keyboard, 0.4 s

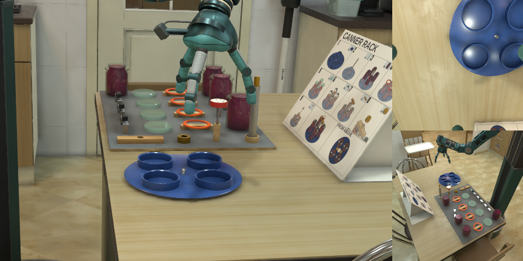R 37 306 1185, 0 100 0, 38 0 93, 148, tips 0 -84 153, 73 42 153, -73 42 153. Base. Camera 509, 2 30 95, 100 -5 0

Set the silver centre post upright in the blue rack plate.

B 0 0 14.0
